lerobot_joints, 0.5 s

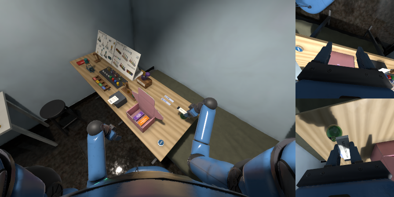R joints 22 9 107 18 -105 -58, 503 -313 139, 26 23 -94, -67 74 -1, 29. L joints 7 -15 132 11 -106 -43, 364 208 133, 20 -17 -97, 64 77 0, 70. Torso joints 735. Base. Head -2 52. Camera 105 -2 854, 61 -2 -79, -3 -100 0
{"right_j1.pos": 22.0, "right_j2.pos": 8.6, "right_j3.pos": 106.8, "right_j4.pos": 18.5, "right_j5.pos": -105.2, "right_j6.pos": -57.9, "right_grip.pos": 31, "left_j1.pos": 6.9, "left_j2.pos": -15.2, "left_j3.pos": 131.8, "left_j4.pos": 11.3, "left_j5.pos": -106.1, "left_j6.pos": -42.7, "left_grip.pos": 74, "t1.pos": 735.5, "forward.pos": 0.0, "left.pos": 0.0, "turn_left.pos": 0.0, "pan.pos": -1.7, "tilt.pos": 52.4}

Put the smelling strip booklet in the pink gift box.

{"right_j1.pos": 16.0, "right_j2.pos": -9.0, "right_j3.pos": 128.3, "right_j4.pos": 17.9, "right_j5.pos": -107.7, "right_j6.pos": -51.2, "right_grip.pos": 19, "left_j1.pos": 6.9, "left_j2.pos": -15.2, "left_j3.pos": 131.7, "left_j4.pos": 11.3, "left_j5.pos": -106.0, "left_j6.pos": -42.7, "left_grip.pos": 74, "t1.pos": 735.5, "forward.pos": 0.0, "left.pos": 0.1, "turn_left.pos": 0.0, "pan.pos": -1.7, "tilt.pos": 52.4}
